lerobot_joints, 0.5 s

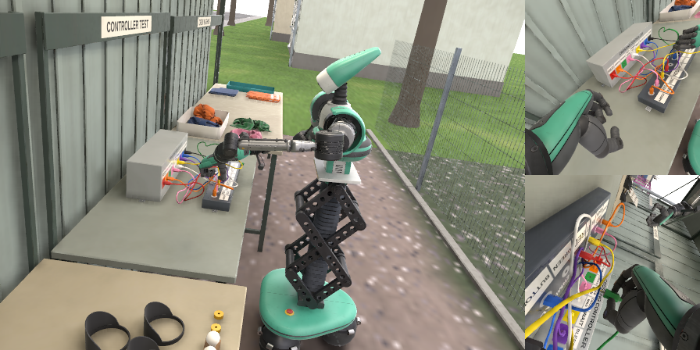R joints 19 38 -47 118 -15 -27 -25, 517 -41 968, 96 -9 -26, 11 99 8, 3, tips 19 34 106, 18 58 108, 7 46 62, -10 44 56, -23 42 50. L joints 118 78 -122 81 132 -60 -35, 488 407 1038, -16 -27 -95, -86 51 0, 12, tips 18 -28 107, 18 -66 108, 6 -44 74, -10 -40 66, -21 -39 60. Torso joints 314. Base. Camera 332 1860 1646, -1 -93 -36, -99 -4 13
{"right_j1.pos": 18.7, "right_j2.pos": 37.5, "right_j3.pos": -46.9, "right_j4.pos": 117.5, "right_j5.pos": -15.0, "right_j6.pos": -26.8, "right_j7.pos": -24.8, "right_grip.pos": 3, "right_thumb_x.pos": 19.0, "right_thumb_y.pos": 34.0, "right_thumb_z.pos": 105.9, "right_index_x.pos": 18.3, "right_index_y.pos": 58.2, "right_index_z.pos": 107.7, "right_middle_x.pos": 6.7, "right_middle_y.pos": 45.6, "right_middle_z.pos": 62.1, "right_ring_x.pos": -10.5, "right_ring_y.pos": 43.9, "right_ring_z.pos": 55.7, "right_little_x.pos": -22.5, "right_little_y.pos": 42.5, "right_little_z.pos": 50.5, "left_j1.pos": 118.2, "left_j2.pos": 78.2, "left_j3.pos": -122.4, "left_j4.pos": 81.3, "left_j5.pos": 132.0, "left_j6.pos": -60.3, "left_j7.pos": -35.1, "left_grip.pos": 13, "left_thumb_x.pos": 17.8, "left_thumb_y.pos": -27.9, "left_thumb_z.pos": 106.9, "left_index_x.pos": 17.7, "left_index_y.pos": -66.4, "left_index_z.pos": 107.8, "left_middle_x.pos": 5.9, "left_middle_y.pos": -43.7, "left_middle_z.pos": 74.3, "left_ring_x.pos": -9.7, "left_ring_y.pos": -40.1, "left_ring_z.pos": 66.0, "left_little_x.pos": -21.4, "left_little_y.pos": -38.9, "left_little_z.pos": 59.8, "t1.pos": 313.6, "forward.pos": 0.0, "left.pos": 0.0, "turn_left.pos": 0.0}

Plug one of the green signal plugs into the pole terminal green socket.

{"right_j1.pos": 15.5, "right_j2.pos": 34.2, "right_j3.pos": -46.0, "right_j4.pos": 112.1, "right_j5.pos": -19.1, "right_j6.pos": -22.3, "right_j7.pos": -23.9, "right_grip.pos": 0, "right_thumb_x.pos": 18.8, "right_thumb_y.pos": 44.9, "right_thumb_z.pos": 100.2, "right_index_x.pos": 20.8, "right_index_y.pos": 46.6, "right_index_z.pos": 101.5, "right_middle_x.pos": 6.8, "right_middle_y.pos": 45.5, "right_middle_z.pos": 61.4, "right_ring_x.pos": -10.5, "right_ring_y.pos": 44.0, "right_ring_z.pos": 55.6, "right_little_x.pos": -21.5, "right_little_y.pos": 41.9, "right_little_z.pos": 50.1, "left_j1.pos": 118.2, "left_j2.pos": 78.2, "left_j3.pos": -122.4, "left_j4.pos": 81.3, "left_j5.pos": 132.0, "left_j6.pos": -60.4, "left_j7.pos": -35.1, "left_grip.pos": 13, "left_thumb_x.pos": 17.7, "left_thumb_y.pos": -27.5, "left_thumb_z.pos": 106.9, "left_index_x.pos": 17.6, "left_index_y.pos": -66.3, "left_index_z.pos": 107.8, "left_middle_x.pos": 5.8, "left_middle_y.pos": -43.6, "left_middle_z.pos": 74.2, "left_ring_x.pos": -9.7, "left_ring_y.pos": -40.0, "left_ring_z.pos": 65.6, "left_little_x.pos": -21.2, "left_little_y.pos": -39.0, "left_little_z.pos": 59.8, "t1.pos": 313.5, "forward.pos": 0.0, "left.pos": 0.1, "turn_left.pos": 0.0}
